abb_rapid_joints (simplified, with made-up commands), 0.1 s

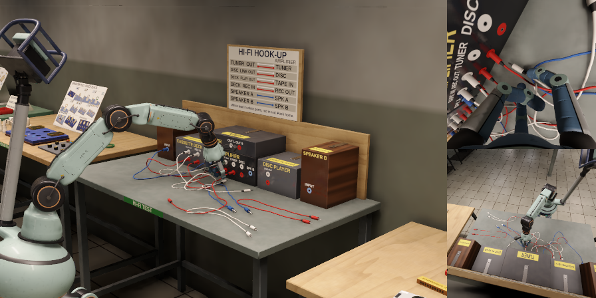R joints 23 27 63 19 56 145, 658 -207 49, 40 4 -91, -91 -8 -40, 29, tips 0 28 103, 17 9 147, -17 10 146. Torso joints 44. Base. Camera -935 -1950 745, 66 71 -24, 73 -68 0
MoveAbsJ [23.2,27.4,63.5,19.5,56.2,145.3], v10, fine, tool0;
g_MoveTo 28.6;
Set_thumb [0.0,28.0,102.5];
Set_index [16.8,9.5,146.8];
Set_middle [-17.0,9.7,146.4];
Set_torso [43.8];
Set_base [0.0,0.0,0.0];

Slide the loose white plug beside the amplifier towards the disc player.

MoveAbsJ [21.1,34.0,51.5,12.9,66.6,151.4], v500, fine, tool0;
g_MoveTo 28.4;
Set_thumb [0.0,28.0,102.2];
Set_index [16.6,9.3,146.7];
Set_middle [-17.3,9.9,146.6];
Set_base [-0.1,0.0,0.0];
